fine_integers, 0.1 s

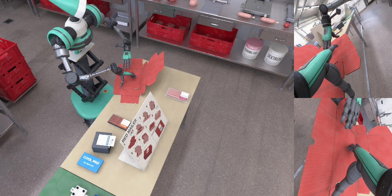R 532 -78 811, 30 -18 -94, 17 98 -14, 96, tips 15 -36 106, 20 129 107, 4 130 108, -13 131 104, -31 124 85. L 408 115 800, 13 -28 -95, -39 87 -31, 96, tips 15 28 115, 27 -144 96, 4 -154 102, -18 -145 97, -38 -123 85. Base. Camera 1221 -1162 2119, -27 59 -77, 90 43 1
53167,-7839,81116,2160,28069,-2317,9600,1484,-3630,10620,2014,12936,10709,373,12999,10840,-1269,13105,10444,-3058,12406,8464,40827,11460,80018,-6351,29670,-4742,9600,1481,2813,11501,2683,-14364,9626,402,-15376,10185,-1763,-14495,9731,-3818,-12336,8455,0,0,0

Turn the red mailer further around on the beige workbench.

53108,-8082,80556,2034,28094,-2732,9600,1465,-3598,10633,2411,12314,11196,432,13021,10781,-1263,13046,10389,-3088,12499,8336,44825,14438,79986,-6983,29465,-4708,9600,1681,3013,11401,2686,-14364,9625,434,-15306,10261,-1762,-14490,9737,-3814,-12337,8456,-2,10,0
